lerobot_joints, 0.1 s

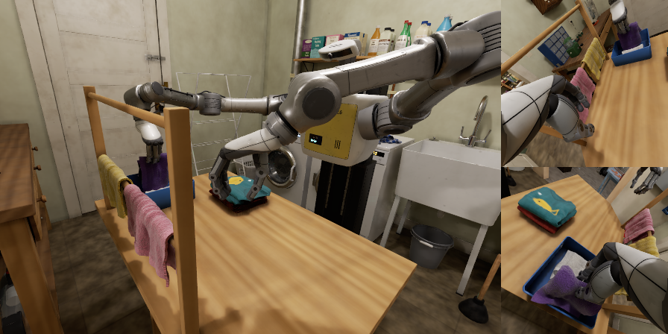R joints 71 59 -51 69 106 -91 -64, 711 -377 949, 0 -21 -98, 0 98 -21, 9, tips 15 29 135, 26 53 135, 6 56 137, -11 52 132. L joints 111 61 -109 93 126 -31 -13, 739 173 1033, 6 -7 -100, -63 77 -9, 35, tips 14 -25 134, 25 -76 135, 7 -76 135, -12 -76 131. Torso joints 638. Base. Camera 1026 521 1252, -63 -69 -34, -75 66 4
{"right_j1.pos": 71.3, "right_j2.pos": 59.0, "right_j3.pos": -51.2, "right_j4.pos": 69.1, "right_j5.pos": 106.1, "right_j6.pos": -91.3, "right_j7.pos": -64.2, "right_grip.pos": 8, "right_thumb_x.pos": 15.0, "right_thumb_y.pos": 29.5, "right_thumb_z.pos": 135.5, "right_index_x.pos": 25.8, "right_index_y.pos": 52.9, "right_index_z.pos": 135.3, "right_middle_x.pos": 6.4, "right_middle_y.pos": 55.6, "right_middle_z.pos": 137.5, "right_ring_x.pos": -11.1, "right_ring_y.pos": 52.3, "right_ring_z.pos": 132.1, "left_j1.pos": 111.4, "left_j2.pos": 60.9, "left_j3.pos": -109.1, "left_j4.pos": 92.8, "left_j5.pos": 126.3, "left_j6.pos": -31.4, "left_j7.pos": -13.0, "left_grip.pos": 33, "left_thumb_x.pos": 14.4, "left_thumb_y.pos": -25.0, "left_thumb_z.pos": 133.6, "left_index_x.pos": 24.9, "left_index_y.pos": -75.6, "left_index_z.pos": 135.2, "left_middle_x.pos": 6.6, "left_middle_y.pos": -76.0, "left_middle_z.pos": 135.0, "left_ring_x.pos": -11.6, "left_ring_y.pos": -76.2, "left_ring_z.pos": 131.4, "t1.pos": 637.6, "forward.pos": 0.0, "left.pos": 0.0, "turn_left.pos": 0.0}

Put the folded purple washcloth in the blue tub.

{"right_j1.pos": 69.6, "right_j2.pos": 58.1, "right_j3.pos": -51.7, "right_j4.pos": 69.8, "right_j5.pos": 106.7, "right_j6.pos": -88.8, "right_j7.pos": -64.0, "right_grip.pos": 0, "right_thumb_x.pos": 17.8, "right_thumb_y.pos": 55.5, "right_thumb_z.pos": 127.6, "right_index_x.pos": 22.4, "right_index_y.pos": 42.6, "right_index_z.pos": 131.2, "right_middle_x.pos": 5.7, "right_middle_y.pos": 45.3, "right_middle_z.pos": 132.3, "right_ring_x.pos": -11.0, "right_ring_y.pos": 51.1, "right_ring_z.pos": 131.6, "left_j1.pos": 111.4, "left_j2.pos": 60.9, "left_j3.pos": -109.1, "left_j4.pos": 92.7, "left_j5.pos": 126.3, "left_j6.pos": -31.5, "left_j7.pos": -13.0, "left_grip.pos": 34, "left_thumb_x.pos": 14.2, "left_thumb_y.pos": -24.5, "left_thumb_z.pos": 133.9, "left_index_x.pos": 25.0, "left_index_y.pos": -76.2, "left_index_z.pos": 135.1, "left_middle_x.pos": 6.3, "left_middle_y.pos": -76.0, "left_middle_z.pos": 135.0, "left_ring_x.pos": -11.6, "left_ring_y.pos": -76.4, "left_ring_z.pos": 131.5, "t1.pos": 636.3, "forward.pos": 0.1, "left.pos": 0.0, "turn_left.pos": 0.0}
